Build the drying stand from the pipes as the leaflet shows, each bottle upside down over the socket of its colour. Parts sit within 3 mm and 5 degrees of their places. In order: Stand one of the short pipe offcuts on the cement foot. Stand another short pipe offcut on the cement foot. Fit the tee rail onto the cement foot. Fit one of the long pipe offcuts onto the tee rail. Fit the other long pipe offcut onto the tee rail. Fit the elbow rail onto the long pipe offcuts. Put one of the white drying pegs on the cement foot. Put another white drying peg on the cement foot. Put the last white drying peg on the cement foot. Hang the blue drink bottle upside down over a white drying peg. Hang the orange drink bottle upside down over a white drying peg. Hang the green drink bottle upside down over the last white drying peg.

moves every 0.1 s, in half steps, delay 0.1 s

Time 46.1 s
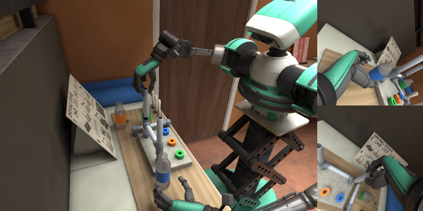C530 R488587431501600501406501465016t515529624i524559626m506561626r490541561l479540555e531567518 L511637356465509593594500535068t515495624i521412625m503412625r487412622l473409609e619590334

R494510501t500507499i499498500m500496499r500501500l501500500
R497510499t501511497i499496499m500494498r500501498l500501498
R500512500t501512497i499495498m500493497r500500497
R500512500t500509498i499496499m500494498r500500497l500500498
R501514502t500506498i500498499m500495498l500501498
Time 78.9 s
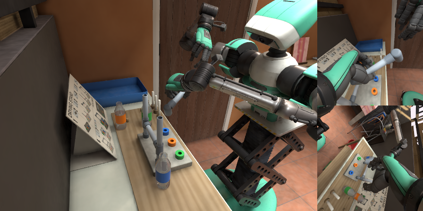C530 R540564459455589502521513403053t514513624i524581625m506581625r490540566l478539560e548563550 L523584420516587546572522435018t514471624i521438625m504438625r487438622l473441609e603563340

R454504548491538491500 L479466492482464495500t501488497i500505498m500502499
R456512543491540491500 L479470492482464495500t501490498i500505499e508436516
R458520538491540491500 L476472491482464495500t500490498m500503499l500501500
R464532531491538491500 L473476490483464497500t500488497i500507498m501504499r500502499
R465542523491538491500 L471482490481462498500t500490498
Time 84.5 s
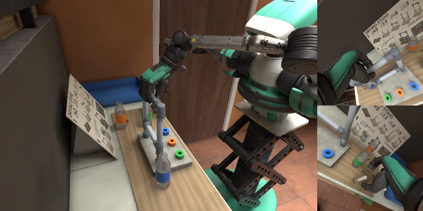C530 R502619482500600500406500465053t514513624i524581625m506581625r490540566l478539560e567574566 L495583409501600504595498532016t515469624i521438625m504438625r487439621l473442609e592531372

L504500500499510507500
L504500500
hold
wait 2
L500502500t501476491
hold
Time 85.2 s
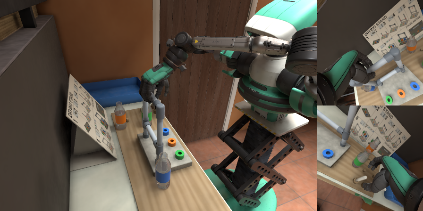C530 R502619482500600500406500465053t514513624i524581625m506581625r490540566l478539560e567574566 L495583409498600503596501527016t515469624i521438625m504438625r487439621l473442609e593530370

L502504499
L500506500
L501508502
L501506502e503496501
Le503496501
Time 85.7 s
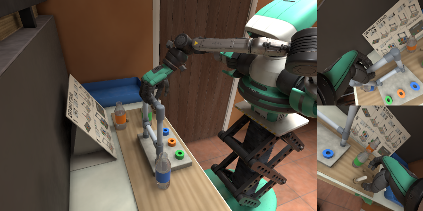C530 R502619482500600500406500465053t514513624i524581625m506581625r490540566l478539560e567574566 L495584409498600503596501527016t515469624i521438626m504439625r487439621l473442609e593531369

hold
hold
Lt500476491
hold
L501500497503502501500
L501504497505500502500
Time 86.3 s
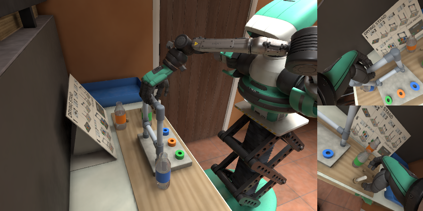C530 R502619482500600500407500465053t514513624i524581625m506581625r490540566l478539560e567573566 L495585409498600503596501527016t515469624i521438626m504439625r487439621l473442609e593530370

L501506497505500502500
L500508500
L500504500501500502500
hold
hold
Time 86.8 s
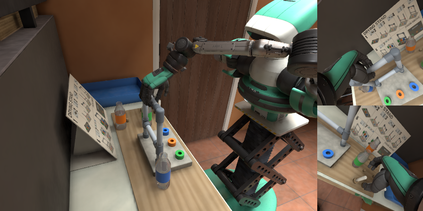C530 R502619482500600500407500465053t514513624i524581625m506581625r490540566l478539560e567573566 L495586408497600506596502527016t515469624i521438626m504439625r487439621l473442609e594531368

hold
hold
L500504500499500498500
L501510502497498499500
L501514502
L501512502
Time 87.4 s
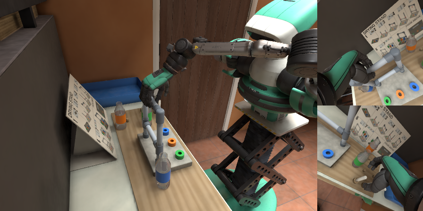C530 R502619482500600500406500465053t514513624i524581625m506581625r490540566l478539560e567573566 L495588409497600505596502528016t515469624i521438626m504439625r487439621l473442609e593531368

Lt499476491i500516494
hold
hold
R501510502t501505500i500495500m500496500 Lt499488497i499508498m500504499r500501500
R502520504 Lt501500500i499500500m500500501r500501500
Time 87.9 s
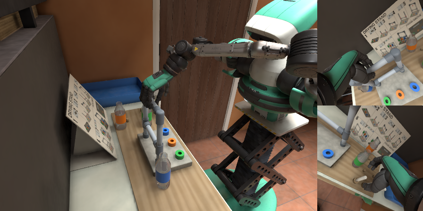C530 R502619482500600500406500465053t514513624i524581625m506581625r490540566l478539560e567573566 L495589409496600505596502528016t515469624i522438625m504439625r487439621l473442609e593531368

R504536503t500505500i500495500m500496500 L500496500t500501500i500499500m500499500r500499500l500499500
R504544503t500504500i500496500m500496500 L500494500t500501500i500498500m500498500r500498500l500498500
R503542501t500504500i500496500m500496500 L500484500t500501499i500498499m500498499r500497500l500497500
R501528502i500496500m500496500 L502470499t500502500i500497500m500497500r500497500l500496500e507488506
R501514502t500503500i500496500m501496500 L508448494t500508500i500492500m500492500r500491500l500488500e514482502
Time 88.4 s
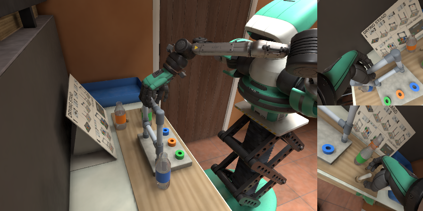C530 R503628482500600500407500464038t515520624i524573625m506574625r490540566l478539560e567574567 L495587409497600505596502528021t515472624i521435625m504436626r487436621l472439609e593531369

Rt500504500i500496500m501496500 L517434485499500498500t500512500i500488500m500487500r500488500l500485501e522478496
Ri500496500m500496500 L545446463t500516500i500485500m500484500r500487500l499482501
Rt500504500i500496500m500496500 L570472442497498499500t500512500i500488500m500487500r500486500l500484499
Rt500504500i500496500m500496500 L586494428497496499500
R501496497t500504500i500496500m500496500 L587498426l501495499e582492435
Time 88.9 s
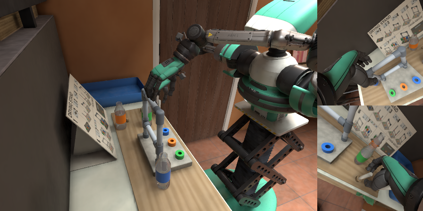C530 R503629483500600500406500465027t515525624i524567625m506568625r490540566l478539560e567574567 L505576401497600503596502529056t515489624i521417626m504417626r487418622l472416610e602526363

R499486498t500504500i500496500m500496500 L587498426499498498500e585498437
R499470498t500504500i500496500m500496500 L586500428498498496500e581518433
R503444488t500504500i500496500m500496500 L586500428498496496500e577536430
R508430470t500504500i500496500m500496500 L587502428498496496500e580542435
R516438435t500504500i500496500m500496500e445504464 L587502426e581554437
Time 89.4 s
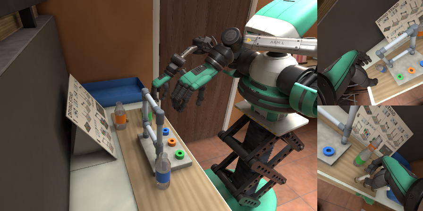C530 R503621481500600500406500465015t516531624i524561625m506561625r490540566l478539560e567574567 L527576383498600503595501532059t515491624i521416626m504416626r487415622l473413609e622529346

R523460405502500499500t499504500i500496500m500496500 L587504426496498497500e583558445
R528476387t499504500i500495500m500496500 L587508426496496497500e581570451
R529484384t500504500i500495500m500496500 L585510427e580576460
R529488384t500505500i499495500m500496500 L578512432498496496500
R529492384501500502500t500505500i499496500m500495500e423508395 L571512440
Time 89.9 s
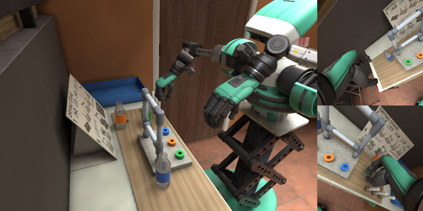C530 R509613459501600500406501465004t515537624i524555625m506556625r490540566l478539560e549577552 L546577367498600501594501534059t515491624i521416626m504416626r487415622l473413609e643544333

R529496384t500505500m500496500e433504388 L553508457
R529498384t500503499i500498499m500499499e443502381 L534506473
R529498384t501511496i499494498m499495498r500500498l501500498e454502380 L516502488
R529498384t502519492i498490496m499491495r500500497l501500497e465500379
R529494384t501511496i498494498m499494498r500500497e477496378
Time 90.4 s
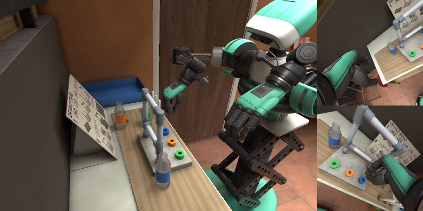C530 R517612428501600501406501465000t515543624i524550625m506551625r490540565l479539559e533578524 L558579357500600500594500535059t515491624i521416626m504416626r487415622l473413609e655555330

R530494386t500502500i499498500m500499500r500500497l501501497e487494380
R528496391r500500497e497494386 L500500500
R525500404r500500497l500500498e504496401
R517512437i500498499r500501498l500501499
R508522470r500501500l499500500
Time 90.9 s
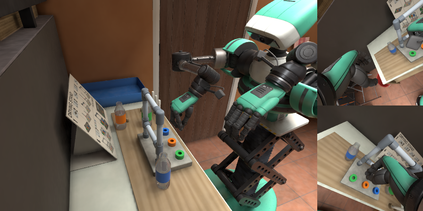C530 R524612401501600501406502465000t515542625i523550626m506551625r490540561l479540555e530577495 L558579357500600500594500535059t515491624i521416626m504416626r487415622l473413609e655555330

R501520493r500501501l500500501
Rr499500502l500499502
Ri500501500
Rt500503499r500500502l500500502
hold
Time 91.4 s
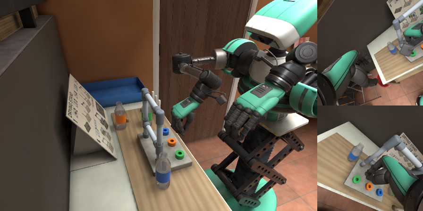C530 R525615399501600501406501465000t514541625i523548625m506551625r490541562l478539556e530578491 L558579357500600500594500535059t515491624i521416626m504416626r487415622l473413609e655555330

Rr500500501
hold
Rl501500500
R501498502501500502500
Ri501502500
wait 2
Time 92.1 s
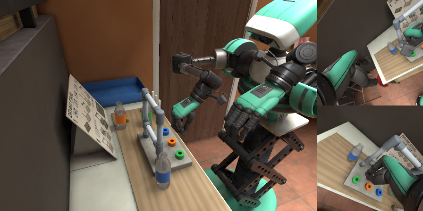C530 R525615399500600501406501465000t514541625i524548625m506550625r490541563l479540557e530578491 L558579357500600500594500535059t515491624i521416626m504416626r487415622l473413609e655555330

hold
hold
hold
Rt500503499
hold
hold
hold
hold
hold
R500500500
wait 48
Ri500501500
hold
Rt501504499
hold
hold
hold
hold
Rt500503499
hold
Ri501502500
hold
hold
hold
hold
hold
hold
hold
hold
hold
hold
hold
hold
hold
hold
hold
hold
hold
hold
hold
hold
hold
hold
hold
hold
hold
hold
hold
hold
hold
hold
hold
hold
hold
hold
hold
hold
hold
Ri500502500
hold
hold
hold
hold
hold
hold
hold
hold
hold
hold
hold
hold
Rl500500499
hold
hold
hold
Ri501502500
hold
hold
hold
Rl500500501
hold
hold
hold
hold
R499498512
R494498525t500498500i502508502m500503501
R486500551t500485501i503518503m501516502r500500502l501500501
R481500573t500474500i503528502m500528501
R476498593499500498500t500474499i500529499m500522499r500500502l500500501
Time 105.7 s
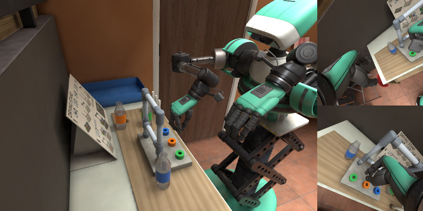C530 R523615406500600501406500465010t514533625i525557627m507560626r490541564l479540558e530579496 L558580357500600500594500535059t515491624i521416626m504416626r487415622l473413609e655555330

R474498603t500484499i499518498m500516499l500499501e507498607
R474498608i498509498e516496612
R474498608e524494612
R475498607t501500500i499500499
R473500606
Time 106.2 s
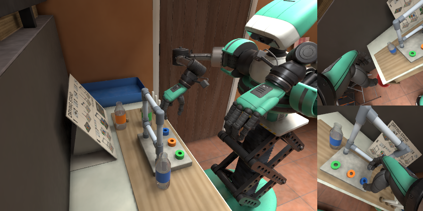C530 R516614431500600500406500465054t514512624i524581626m507581626r490541566l478539559e532579523 L558579357500600500594500535059t515491624i521416626m504416626r487415622l473413609e655555330

R473498606
R473498606
R473498606499500498500
R474500608
R474498608
